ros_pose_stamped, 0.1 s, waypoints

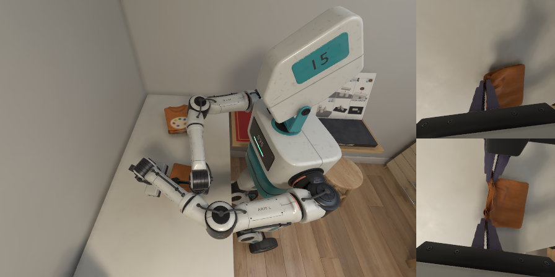R 411 41 854, 6 -25 -97, -40 -89 20, 6. L 531 -11 855, -16 -16 -97, -36 -91 21, 6. Base. Camera 434 403 1675, -13 -63 -77, -98 19 1
right_pose: {position: {x: 0.4112, y: 0.0410, z: 0.8544}, orientation: {x: 0.971, y: -0.200, z: 0.055, w: 0.116}}
right_gripper: {position: 0.0061}
left_pose: {position: {x: 0.5315, y: -0.0108, z: 0.8546}, orientation: {x: 0.975, y: -0.190, z: -0.062, w: 0.094}}
left_gripper: {position: 0.0061}
base: {forward: 0.0000, left: 0.0000, turn_left: 0.000}

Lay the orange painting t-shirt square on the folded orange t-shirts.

right_pose: {position: {x: 0.4108, y: 0.0407, z: 0.8544}, orientation: {x: 0.971, y: -0.201, z: 0.051, w: 0.118}}
right_gripper: {position: 0.0069}
left_pose: {position: {x: 0.5318, y: -0.0103, z: 0.8556}, orientation: {x: 0.976, y: -0.183, z: -0.063, w: 0.098}}
